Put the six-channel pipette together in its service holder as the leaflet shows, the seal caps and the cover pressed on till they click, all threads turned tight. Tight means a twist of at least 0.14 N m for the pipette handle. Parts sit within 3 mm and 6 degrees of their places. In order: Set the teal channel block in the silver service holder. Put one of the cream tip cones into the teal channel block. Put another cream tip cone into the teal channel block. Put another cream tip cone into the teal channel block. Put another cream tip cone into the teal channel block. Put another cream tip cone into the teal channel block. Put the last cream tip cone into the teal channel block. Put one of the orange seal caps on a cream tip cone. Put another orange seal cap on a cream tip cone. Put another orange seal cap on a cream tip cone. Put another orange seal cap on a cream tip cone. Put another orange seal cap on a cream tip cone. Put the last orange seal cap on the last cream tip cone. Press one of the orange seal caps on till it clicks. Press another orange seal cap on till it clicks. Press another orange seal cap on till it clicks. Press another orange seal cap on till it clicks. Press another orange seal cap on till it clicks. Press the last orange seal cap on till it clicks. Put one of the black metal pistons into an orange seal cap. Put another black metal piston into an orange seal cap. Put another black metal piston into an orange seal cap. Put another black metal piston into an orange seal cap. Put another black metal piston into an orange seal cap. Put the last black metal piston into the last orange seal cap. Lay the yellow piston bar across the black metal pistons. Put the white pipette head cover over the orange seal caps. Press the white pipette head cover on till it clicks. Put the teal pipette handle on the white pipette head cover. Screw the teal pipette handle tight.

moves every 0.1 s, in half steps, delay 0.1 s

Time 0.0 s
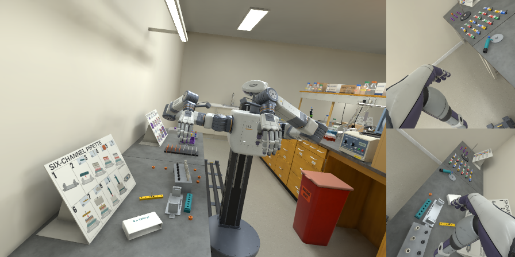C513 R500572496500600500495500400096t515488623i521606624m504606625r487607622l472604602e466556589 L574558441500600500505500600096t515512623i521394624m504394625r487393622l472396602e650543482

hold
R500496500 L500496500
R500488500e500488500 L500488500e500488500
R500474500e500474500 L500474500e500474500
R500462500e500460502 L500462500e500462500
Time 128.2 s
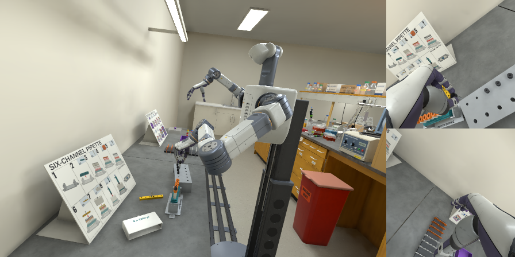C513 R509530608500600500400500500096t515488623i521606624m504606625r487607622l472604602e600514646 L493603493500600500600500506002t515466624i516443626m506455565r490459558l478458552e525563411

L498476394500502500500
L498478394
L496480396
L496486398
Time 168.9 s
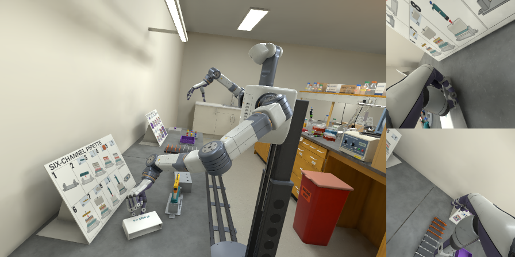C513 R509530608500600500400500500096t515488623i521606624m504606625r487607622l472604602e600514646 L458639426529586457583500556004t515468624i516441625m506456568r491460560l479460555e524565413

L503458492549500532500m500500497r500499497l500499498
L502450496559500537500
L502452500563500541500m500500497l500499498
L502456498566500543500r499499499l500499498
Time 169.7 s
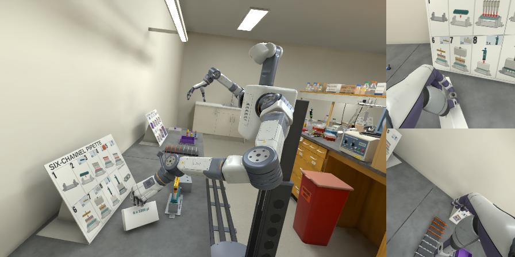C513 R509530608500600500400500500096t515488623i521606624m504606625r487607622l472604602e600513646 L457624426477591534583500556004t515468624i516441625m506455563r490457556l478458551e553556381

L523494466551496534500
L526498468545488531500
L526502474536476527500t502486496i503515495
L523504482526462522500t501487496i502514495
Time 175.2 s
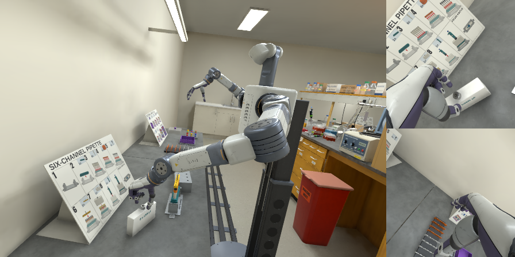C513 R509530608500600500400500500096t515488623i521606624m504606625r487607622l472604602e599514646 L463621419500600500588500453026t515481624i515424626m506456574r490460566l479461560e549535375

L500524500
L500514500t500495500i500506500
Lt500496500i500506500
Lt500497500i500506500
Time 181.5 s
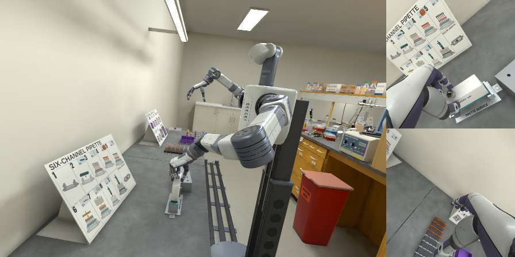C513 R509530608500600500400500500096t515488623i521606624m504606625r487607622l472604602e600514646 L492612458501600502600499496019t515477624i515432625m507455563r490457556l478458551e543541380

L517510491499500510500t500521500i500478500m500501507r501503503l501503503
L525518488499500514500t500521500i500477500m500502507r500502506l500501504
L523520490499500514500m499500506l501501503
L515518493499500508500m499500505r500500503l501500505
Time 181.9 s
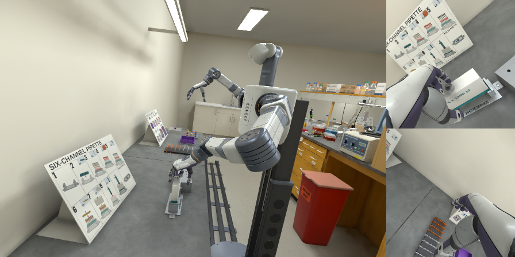C513 R509530608500600500400500500096t515488623i521606624m504606625r487607622l472604602e600514646 L496614457495600501600506495050t515498624i515409626m507457570r490460561l478460554e546542378

L504516496r500500502
L498516498r500500502l500500504
L500520500r500500502l500500502
L500520500r500500502
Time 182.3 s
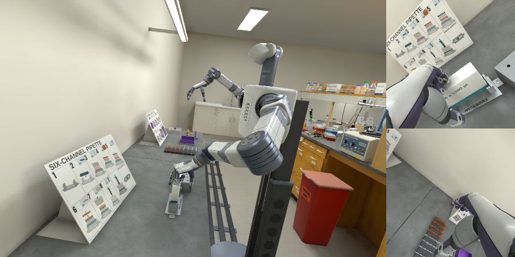C513 R509530608500600500400500500096t515488623i521606624m504606625r487607622l472604602e600514646 L496617456492600500600508496055t515501624i515406626m506457573r490460564l478461559e548544378

L502526498r500500502e496506504
L504534496m500500503e496506504
L504538496
L504540496m500499504
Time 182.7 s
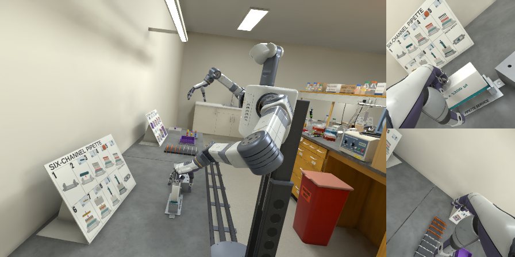C513 R510530608500600500400500500096t515488623i521606624m504606625r487607622l472604602e600514646 L496618456489599500599511495055t515501624i515406626m506457572r490460566l479461560e547545378

hold
hold
Lm500499505
hold
L506522498m500499506
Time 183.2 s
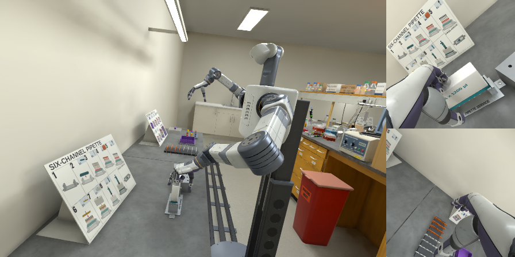C513 R510530608500600500400500500096t515488623i521606624m504606625r487607622l472604602e600514646 L496618456487599500599513495055t515501624i515406626m506456571r490460566l479461560e548545378

L504496500
L502474502m500500506
L500460502m500501505
L502446502m500501500
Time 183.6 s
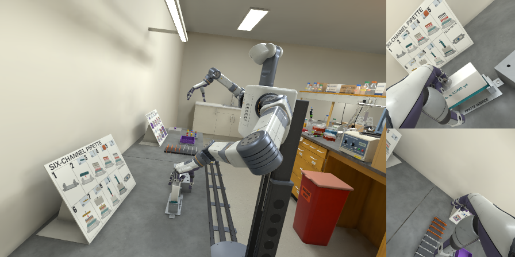C513 R508530608500600500400500500096t515488623i521606624m504606625r487607622l472604602e599514646 L496615456492600500600508495055t515501624i515406626m506456577r490460566l479461560e548543378

L502438502m500500497
L500442500m500500497e499470492
L498458498m500500498e498474494
L498478500
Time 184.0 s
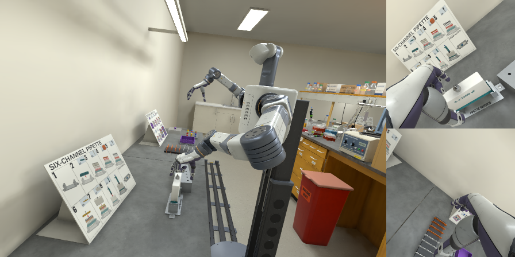C513 R509529608500600500400500500096t515488623i521606624m504606625r487607622l472604602e600514646 L497605456492600501600508496055t515501624i515406626m506456575r490460566l479461560e548539376

L500492500
hold
hold
L500500500
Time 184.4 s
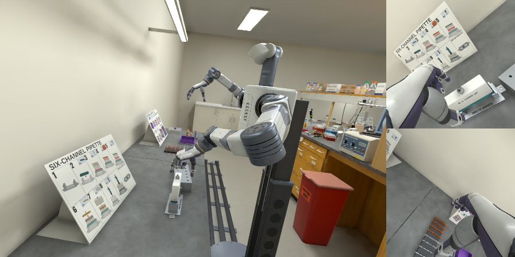C513 R509530608500600500400500500096t515488623i521606624m504606625r487607622l472604602e599514646 L497602456492600501600508496055t515501624i515406626m506456574r490460566l479461560e548537376

hold
Lt500501500i501498500m500500504
Lt500504500i504494500m499496522
Lt501508499i507491499m499477541
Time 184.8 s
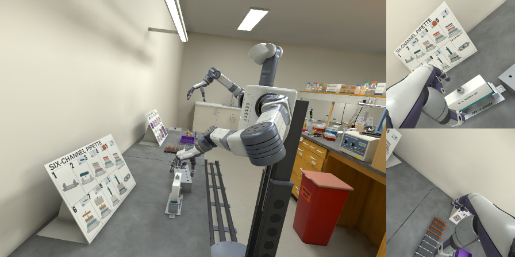C513 R509530608500600500400500500096t515488623i521606624m504606625r487607622l472604602e599514646 L497601456492600501600508496056t515502624i515404626m506457578r490460566l479461560e548537376

Lt501509499i507492499m500446543
Lt500507499i505495499m501445526
Lm501465506
Lm501485499
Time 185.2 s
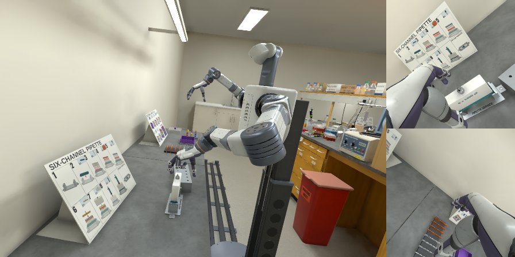C513 R509530608500600500400500500096t515488623i521606624m504606625r487607622l472604602e599514646 L497601456492600501600508496096t515512623i523394624m506402626r490460566l479461560e548537376

hold
L500498498t500495501i500506501m500507500
L501492490500494498500t500488501i500512501m500513500
L502486478500484496500t500485501i500511500m500513500
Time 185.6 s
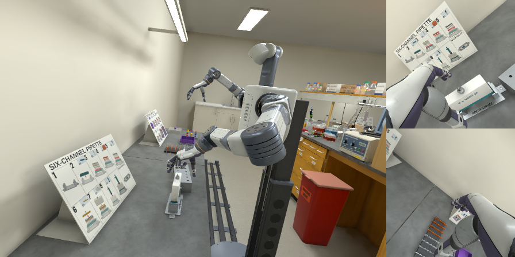C513 R509530608500600500400500500096t515488623i521606624m504606625r487607622l472604602e599514646 L497601456492600501600508496094t515509624i524400626m506400625r490460566l479461560e548537376

L502496452497468492500t500487500i500507498m500512500
L504514425495452488500t500488500i500508499m500512500
L507526407495440486500t500487500i500512500m500512500
L506528399495434484500t500494500i500512500m500505500
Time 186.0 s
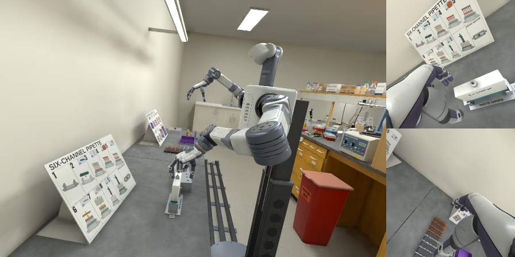C513 R509530608500600500400500500096t515488623i521606624m504606625r487607622l472604602e599514646 L498602445499600498598502521062t515491624i524413625m506416625r490460566l479461560e551536374

L506528395495432484500t500496500i500505500m500504500e517492491
L506530397495432484500t500502500m500500501e513492493
L508530395495432484500t500497500i500501500m500503500r500500499l500500499e513490493
L508530397495434482500i500502500m500502500r500499500l501500500
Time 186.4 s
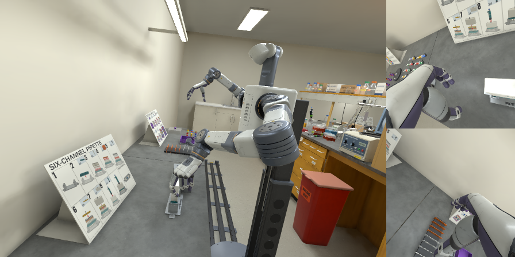C513 R509530608500600500400500500096t515488623i521606624m504606625r487607622l472604602e599514646 L500608424511599497577493564051t515487624i524421625m506421626r490460566l479461560e555535372

L506528395495434482500t500495500i500503500m500503499
L506528395495432484500t499500500i501500500m500501500r500500501
L508530395495434484500t499500500i501500500m500499500
L508530395493434485500t500501500i500499500m500499500
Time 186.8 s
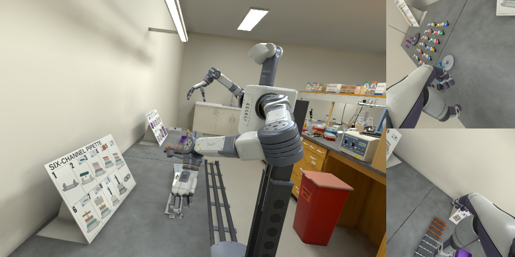C513 R509530608500600500400500500096t515488623i521606624m504606625r487607622l472604602e600514646 L502613403523597503538489592045t515484624i524423625m506424625r490460566l479461560e557534371

L508528395495434482500i499500500
L508528395495432482500
L508530395495432484500
L508530395493434485500e477510512
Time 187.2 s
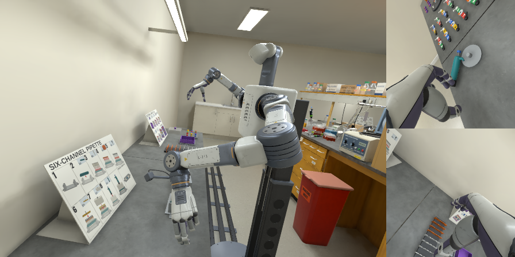C513 R509530608500600500400500500096t515488623i521606624m504606625r487607622l472604602e600514646 L504619382531594512491490599046t515484624i523422625m506423625r490460566l479461560e557536372

L509530393495434484500
L508530395495436484500
L507540411495446486500
L505548433495460490500
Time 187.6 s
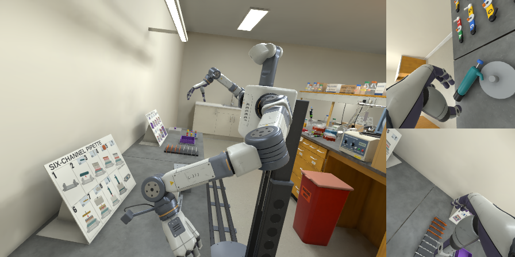C513 R509530608500600500400500500096t515488623i521606624m504606625r487607622l472604602e599514646 L506625361533591525447496585046t515484624i523422625m506423625r490460566l479461560e551539375

L503540464496478494500
L503526486
L502512496498498500500
hold
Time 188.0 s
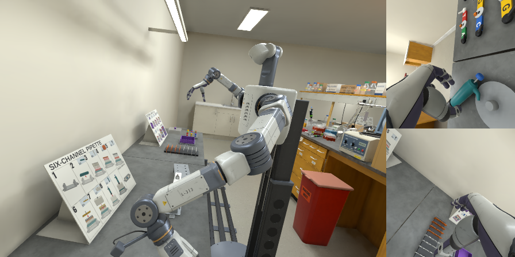C513 R509530608500600500400500500096t515488623i521606624m504606625r487607622l472604602e599514646 L507633355533590528436500577046t515484624i523422625m506423625r490460566l479461560e544546381

hold
hold
L500514500
L500528500
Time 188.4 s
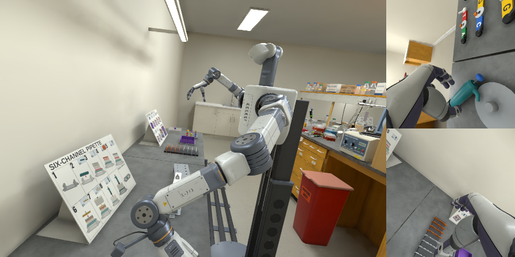C513 R509530608500600500400500500096t515488623i521606624m504606625r487607622l472604602e599514646 L507633355533590528435500576046t515484624i523422625m506423625r490460566l479461560e543547381

L500534500500502500500
L500530500t500495500i500505500m500505500
L500522500
L500512500t500495500i500505500m500505500
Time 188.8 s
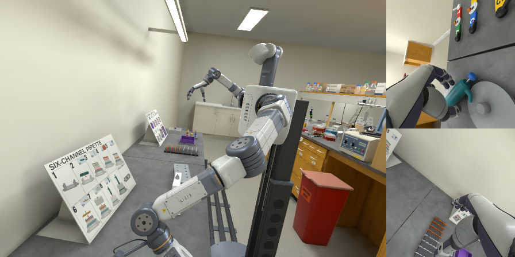C513 R509530608500600500400500500096t515488623i521606624m504606625r487607622l472604602e599514646 L507639355533590528436500577041t515482624i523425625m506425625r490460566l479461560e541550384

Lt500496500i500505500m500505500
L500502500t500496500i500504500m500505500
Lt500496500i500505500m500505500
Lt500496500i500504500m500505500
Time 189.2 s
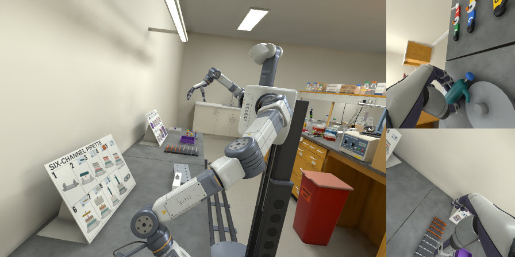C513 R509530608500600500400500500096t515488623i521606624m504606625r487607622l472604602e599514646 L507640355533590527436500577029t515476624i523432625m506432625r490460566l479461560e541552385

Lt500495500i500505500m500505500
Lt500500499i500505500m500499500
Lt500497500i500501500m500501500
Lt501489498i500503499m500505498r500500498l500500499
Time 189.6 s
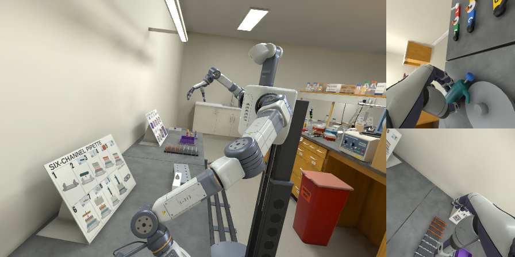C513 R509530608500600500400500500096t515488623i521606624m504606625r487607622l472604602e599514646 L507640355533590527436500577027t515476625i524435626m506434625r490460566l479461560e541552385

Lt502480495i499507498m500509497r500500497l500500497
L500488500t502477493i499510497m500511496r500500497
L500466500r500500497l500500497
L494446506495502508500t502478493i498512496m499512495r500500497
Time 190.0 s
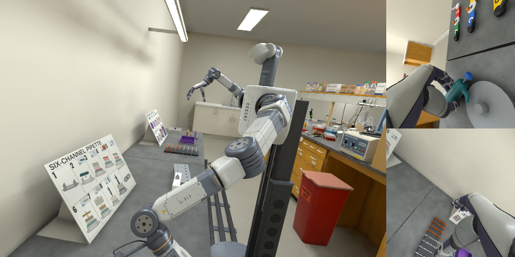C513 R509530608500600500400500500096t515488623i521606624m504606625r487607622l472604602e599514646 L507638355533590527436500577023t515473624i524435626m507434625r490460563l479461557e542550384

L486436521490506523500r500500497l501499498
L477442538483510537500r500500497l501499498
L468454553476514550500e561448455
L461470561473516558500i499511497m500511496r500499497l500500498e555456465
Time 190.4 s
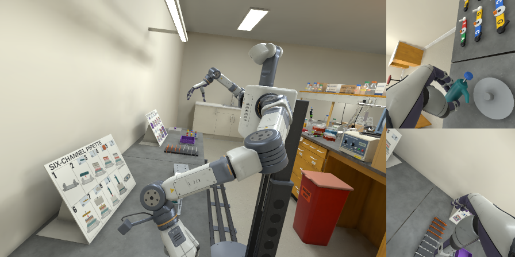C513 R509530608500600500400500500096t515488623i521606624m504606625r487607622l472604602e599514646 L503628359517597517440496580023t515473624i523435625m506435625r490460560l479460554e551542376

L459480565475518560500
L459486565475518560500l500500498
L459486563473518560500
L466490555476516554500r499499499l500499499
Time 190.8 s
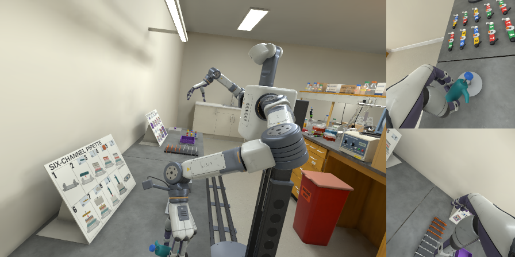C513 R509530608500600500400500500096t515488623i521606624m504606625r487607622l472604602e599514646 L491623372471596496456491589023t515473624i524435625m507435625r490459557l479460552e561536370

L473492544483512541500
L478494532488508531500e514534505
L480496528490508527500r500498499e529562510
L484498523488506525500e539576513
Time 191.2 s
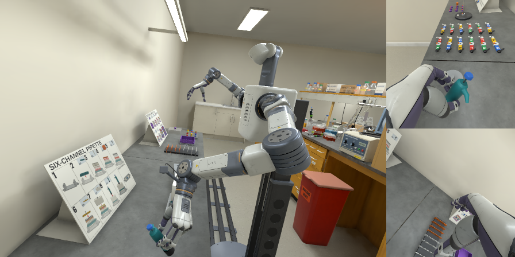C513 R509530608500600500400500500096t515488623i521606624m504606625r487607622l472604602e600514646 L485621380448585489465490593023t515473624i524435625m507435625r490458556l478459551e564543371

L480496528486508531500e540582521
L475494536483510537500e545594531
L471494542479512544500e550604542
L467498545478512548500e553616560
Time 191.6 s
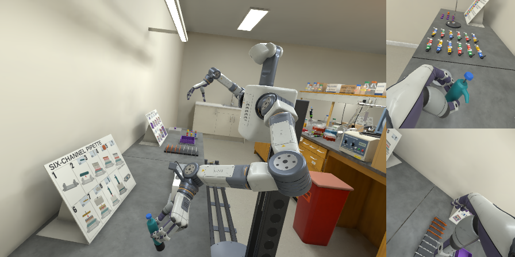C513 R509530608500600500400500500096t515488623i521606624m504606625r487607622l472604602e600514646 L481620386431571485472493596023t515473624i524435625m507435625r490457556l478459551e570556375

L466506547476514552500e559624584
L475518536481510542500e553608586
L486526523488506525500e540580575
L491526511495504512500e524548550
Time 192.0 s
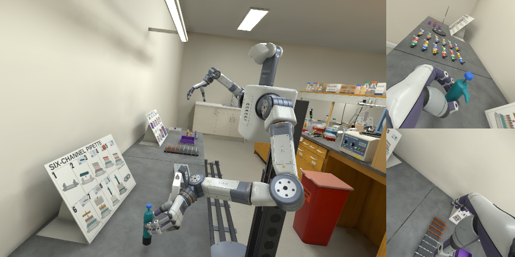C513 R509530608500600500400500500096t515488623i521606624m504606625r487607622l472604602e600514646 L474621393412545483481499598023t515473624i524435625m507435625r490457556l478459551e581578389

L496522506e512526529
L498518502e505514518
L500516500e503510514
Le503506508
